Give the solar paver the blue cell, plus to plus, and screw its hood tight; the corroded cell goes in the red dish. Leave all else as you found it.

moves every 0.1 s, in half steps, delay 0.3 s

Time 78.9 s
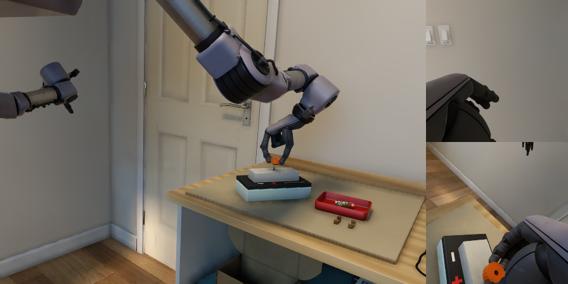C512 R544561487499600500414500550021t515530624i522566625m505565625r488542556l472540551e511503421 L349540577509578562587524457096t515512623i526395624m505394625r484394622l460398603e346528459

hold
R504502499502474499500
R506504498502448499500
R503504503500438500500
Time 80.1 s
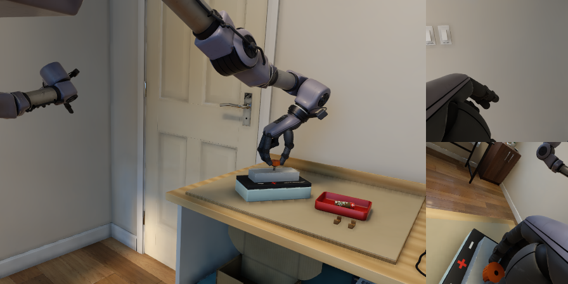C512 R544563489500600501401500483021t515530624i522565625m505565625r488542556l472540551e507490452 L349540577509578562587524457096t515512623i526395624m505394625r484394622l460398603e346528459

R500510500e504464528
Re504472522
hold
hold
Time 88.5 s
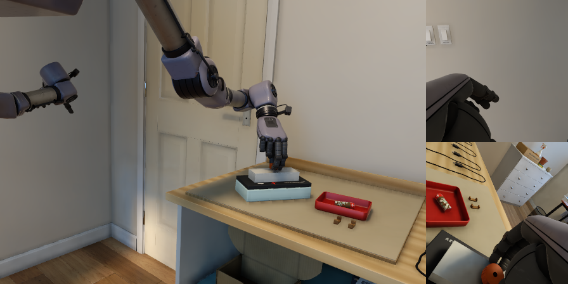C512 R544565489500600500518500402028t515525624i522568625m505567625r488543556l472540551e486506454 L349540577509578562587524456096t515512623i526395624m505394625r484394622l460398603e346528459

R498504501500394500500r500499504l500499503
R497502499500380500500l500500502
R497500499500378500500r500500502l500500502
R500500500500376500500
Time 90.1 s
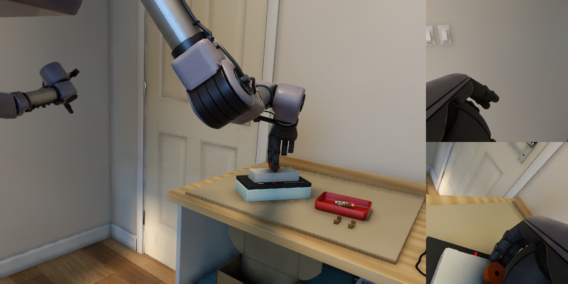C512 R544566489501600499500501600034t515522624i523571625m505571625r489540566l473538559e500512396 L349540577509578562587524456096t515512623i526395624m505394625r484394622l460398603e346528459

R501498502500378504500
R501496502499378503500
R497496503499388503500t500502500m500498500
R494496500497420503500t500505500i500496500m500495500
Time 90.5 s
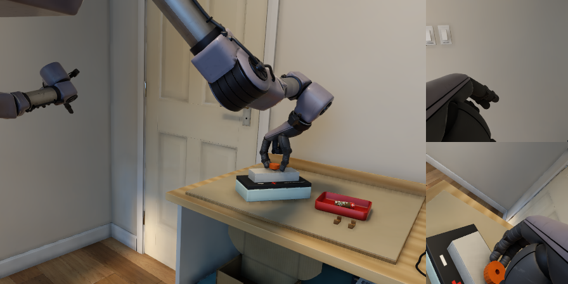C512 R544566488502600500425501566034t515522624i523571625m505571625r489540566l473538559e509506414 L349540577509578562587524457096t515512623i526395624m505394625r484394622l460398603e346528459

R496496500496458501500t500509500i499493500m500492500
R499498498496520500500t500507500i499490500m500495500
R500500500497572499500t500501500i500496500
R499502498500604500500t500504499i500499500m500498499
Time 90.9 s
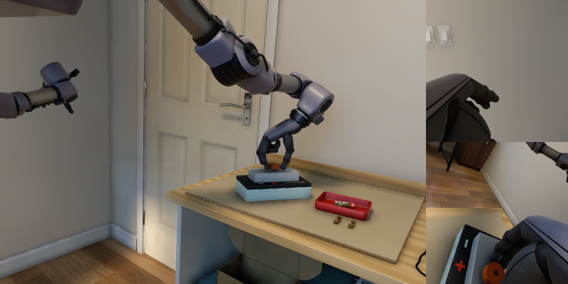C512 R544565489500600501400500503029t515525624i522569625m505568625r489540566l473538559e508496444 L349540577509578562587524457096t515512623i526395624m505394625r484394622l460398603e346528459

R499500498501616502500t501511496i500496498m500494497r500500497l500500498
R500498500503620501500t502518494i499492497m500491496
R498500501503626501500m500490496r500500497l500500497
R499498503503622501500i499491498r500500497
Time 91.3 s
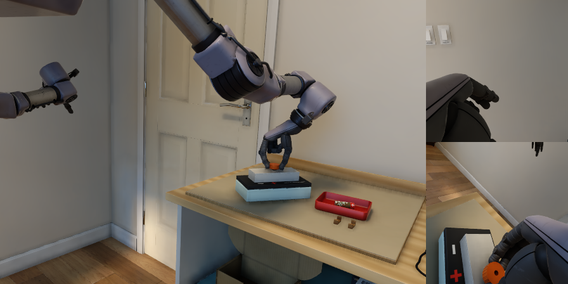C512 R544566488501600499415501552023t515528624i522566626m505566626r489540566l473538559e509503429 L349540577509578562587524456096t515512623i526395624m505394625r484394622l460398603e346528459

R499498503503616501500t502515496l500500498
R499498503504614499500m500491497r500500497l500500498
R499498503503616497500r500500497l500500498
R501498504501616497500
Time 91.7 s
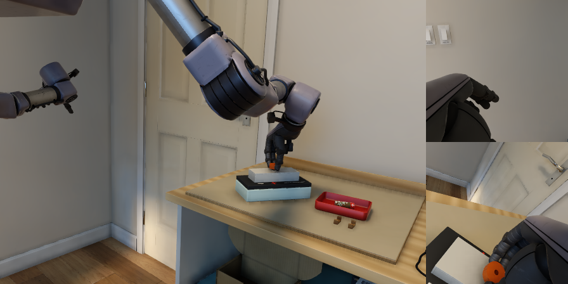C512 R544566488500600498486502599021t515530624i522566625m505565625r489540562l473538556e506509401 L349540577509578562587524456096t515512623i526395624m505394625r484394622l460398603e346528459

R501498504499620498500t502516495r500501497l500501498
R503498501499622498500
R503498501499624498500
R503498501499622498500m500492497r500501499l500501498
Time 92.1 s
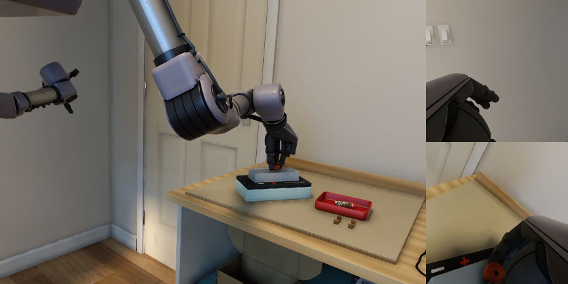C512 R544566489499600500565501576021t515529624i522565625m505565625r489540558l473538554e490519398 L349540577509578562587524456096t515512623i526395624m505394625r484394622l460398603e346528459

R504498500497624499500
R504498500497624499500
R503498501497622499500
R502498499496622500500
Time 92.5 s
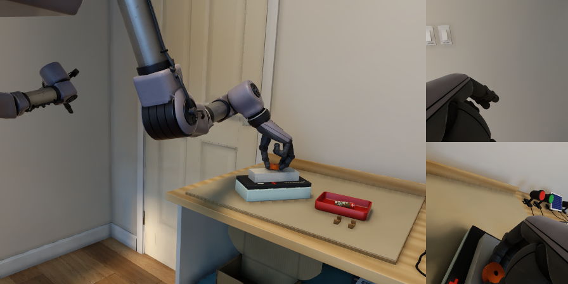C512 R544566489499600502600501497021t515529624i522565625m505564625r488542556l473539552e476524417 L349540577509578562587524457096t515512623i526395624m505394625r484394622l460398603e346528459

R502498499496620501500
R501496497498608501500t501511497i500496498m500496498r500501500l500501500
R501496497498572501500t500502500i500499500m500499500r500501500l500501500
R501496497497520503500t501500500i500501500m500501500r500499500l500499500
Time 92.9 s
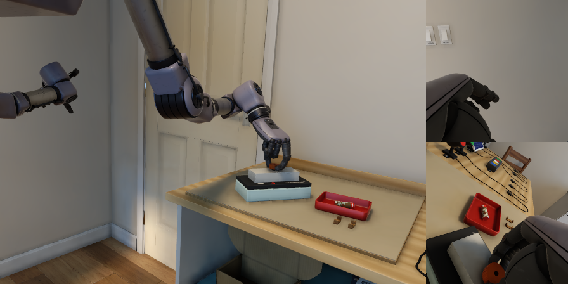C512 R544566489500600501560501420021t515529624i522565625m505564625r488542556l472539551e478517441 L349540577509578562587524457096t515512623i526395624m505394625r484394622l460398603e346528459

R502498499499452503500t501499500r500499500l500499500
R500500500501402502500i500501500
R496502500498382501500t500499500i500502500m500500499
R497502499498376501500t499497500i500504500m500504500
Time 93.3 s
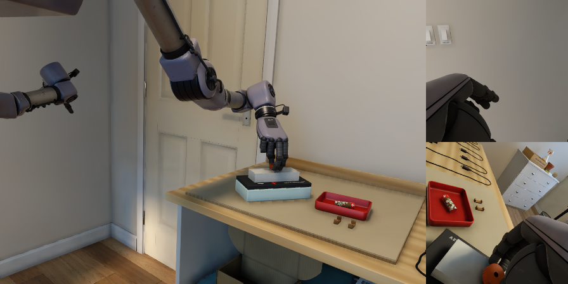C512 R545565489500600500529500404024t514526624i522565625m505566626r488542556l472539551e485508452 L349540577509578562587524456096t515512623i526395624m505394625r484394622l460398603e346528459

R497502499500376500500t499496500i500505500m500505500r500499504l500499503
R499500498502376499500t500496500r500499505l500499505
R497500499502376499500t500499500r500498506
R498500501500376500500r500499506l500499505
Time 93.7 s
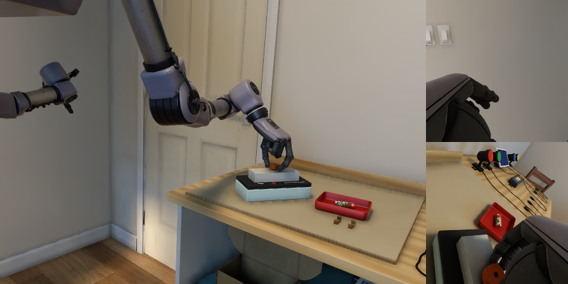C512 R544565489499600500591501458029t515524624i522568625m505568625r488542556l472539551e476520435 L349540577509578562587524456096t515512623i526395624m505394625r484394622l460398603e346528459

R498500501501374502500
R500500500503378501500l500500503
R500500500503376501500r500500501
R500498500501380502500r500500501
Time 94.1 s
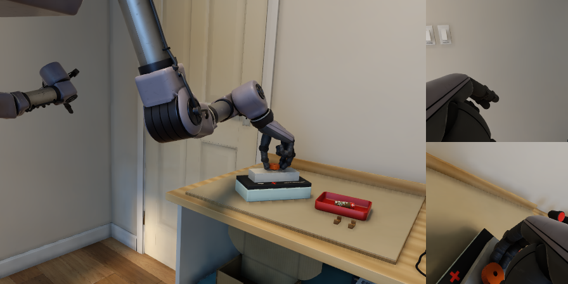C512 R544566489500600499589500545034t515522624i523571625m505571625r489540564l473538557e478524411 L349540577509578562587524456096t515512623i526395624m505394625r484394622l460398603e346528459

R500498500501382504500
R500498500501386504500
R500498500501388504500
R500498500501386504500
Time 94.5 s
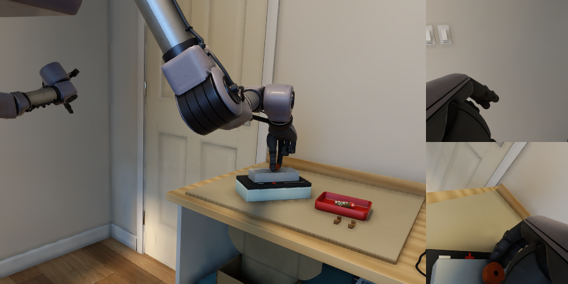C512 R544566489501600499521501598034t515522624i523571625m505571625r489540566l473538559e495515396 L349540577509578562587524456096t515512623i526395624m505394625r484394622l460398603e346528459

R501496502501378504500
R501496502501380504500
R501498502499380503500
R498498501499384503500t500502500i500499500m500499500
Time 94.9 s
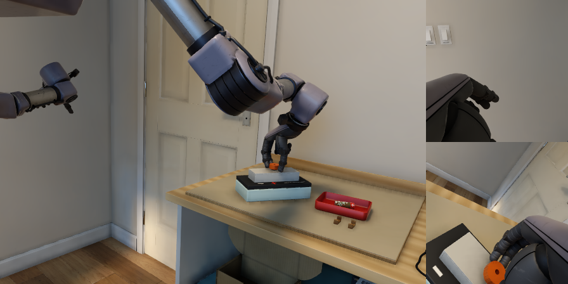C512 R544566488502600499442501582034t515522624i523571625m505571625r489540566l473538560e508507407 L349540577509578562587524457096t515512623i526395624m505394625r484394622l460398603e346528459

R494494502499412503500t500505500i500496500m500495500
R494494502497448503500t500508500i499492500m500492500
R497498497496476501500t500505500i499490500m500495500
Rt500505500i500495500m500501500
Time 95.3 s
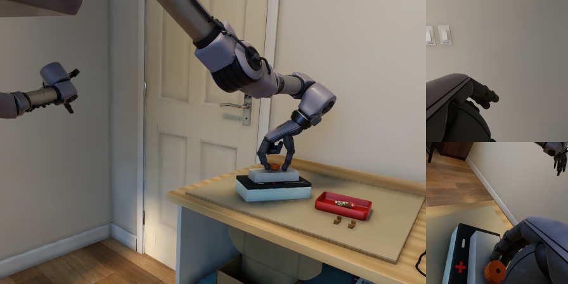C512 R545566488501600501401500513033t515523624i523571625m505571625r489540566l473538560e509499438 L349540577509578562587524457096t515512623i526395624m505394625r484394622l460398603e346528459

Rt501505499i500499499m500498499
Rt501512497i500497498m500495498r500501498l500500498
Rt502514496i500495498m500493498r500500497
Ri500494498r500500497l500500497
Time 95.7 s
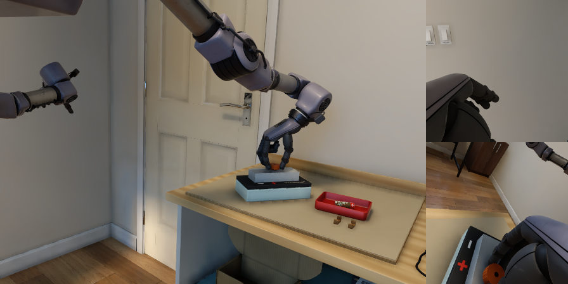C512 R544565488500600500400500497024t514527625i522565626m505567625r489540566l473538560e508493448 L349540577509578562587524456096t515512623i526395624m505394625r484394622l460398603e346528459

R499500503500518500500t501514496i499494499m500493498r500500497
R499500503500558500500r500500497l500500498
R500500500502590499500r500500497l500500498
R500500500502606499500i499492498r500500497l500500498
R499500503502618499500t501516496m500491497r500501497l500500498
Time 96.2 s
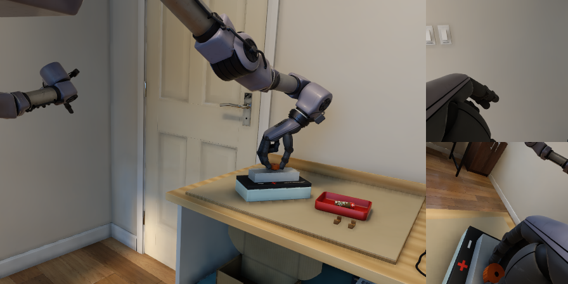C512 R544566488500600500400500502022t515528624i522565625m505565625r489540562l473538557e508494447 L349540577509578562587524456096t515512623i526395624m505394625r484394622l460398603e346528459

R499500503502622499500t501517494i499491497l500501498
R501500502502622499500t501519494m500490496r500501498l500501498
R501500504504620499500r500501498l500501498
R503500503504616499500
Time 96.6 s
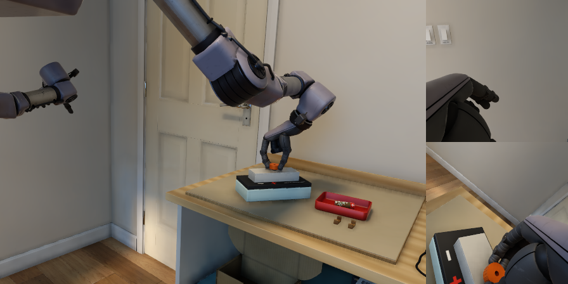C512 R544566488501600499427501569022t515529624i522565625m505566625r489540559l473538554e509506417 L349540577509578562587524456096t515512623i526395624m505394625r484394622l460398603e346528459

R503500503502614499500
R503500503501616497500m500491497r500501500l500501499
R504498500501618497500
R504500500499620498500
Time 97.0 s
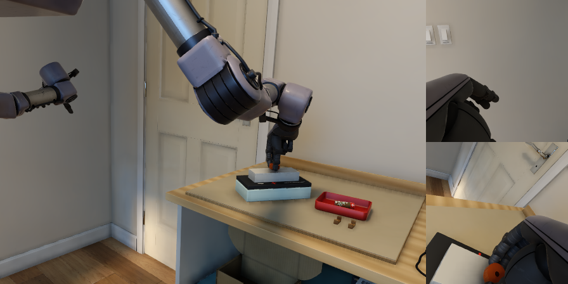C512 R543566489499600499504501600021t515529624i522564625m505565625r488542556l473539552e501511397 L349540576509578562587524456096t515512623i526395624m505394625r484394622l460398603e346528459

R506500500497622497500
R504498499497622497500
R504498499497624499500
R506500498499624498500
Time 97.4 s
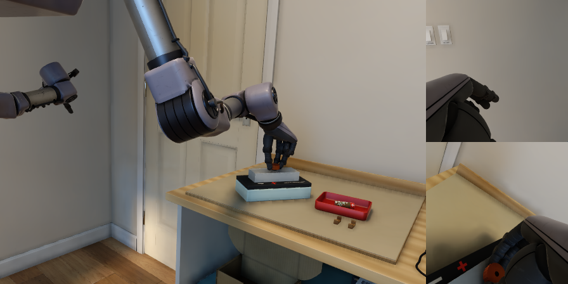C512 R544566489498600501579501562021t515529624i522565625m505565625r488543556l472540551e484522403 L349540577509578562587524457096t515512623i526395624m505394625r484394622l460398603e346528459

R503500497497622499500
R503498497497624499500
R500498496497620499500
R500498496497620499500t500517495i500493498m500492497
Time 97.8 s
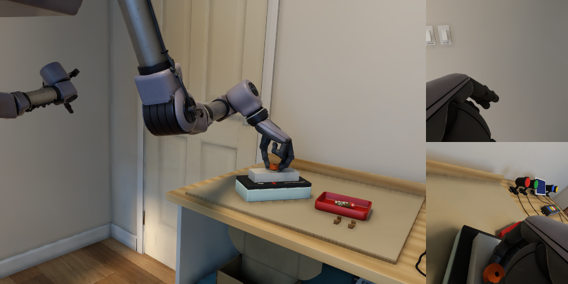C512 R544566489499600501597501478021t515529624i522564625m505565625r488543556l472540551e475523426 L349540577509578562587524457096t515512623i526395624m505394625r484394622l460398603e346528459

R500498496498596501500t500508498i500497499m500496499
R499498496498556501500t500499500i500500499m500499500
R499498496500492500500i500501500m500501500
R499500498501426502500
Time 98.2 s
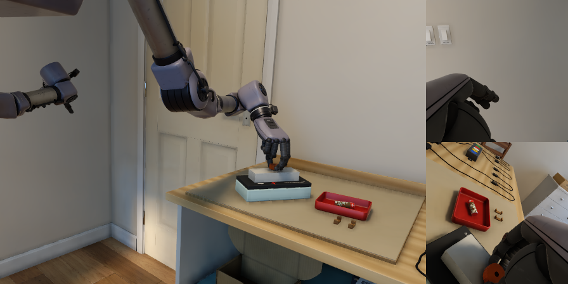C512 R545566489500600501544500410021t515529624i522564625m505565625r488543556l472540551e482512448 L349540577509578562587524457096t515512623i526395624m505394625r484394622l460398603e346528459

R497504499501388502500t500500499i500501501m500501500
R497502499500378500500t500499500i500502500m500502500
R498500501499376498500t500495500i500505500m500505500r500499501l500499501
R500500500502376499500r500499505l500499504
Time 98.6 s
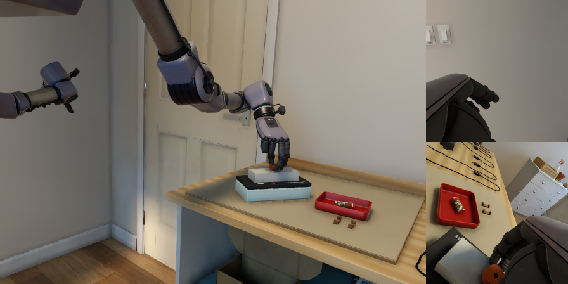C512 R545565489500600500544501410025t515526625i522566625m505566626r488543556l472540551e482512448 L349540577509578562587524456096t515512623i526395624m505394625r484394622l460398603e346528459

R500500500502376499500t500497500r500499505l500499504
R499500498502378499500r500499505l500499505
R498500501502374499500t500501500r500499505l500499504
R498498501502376499500r500499504l500499504
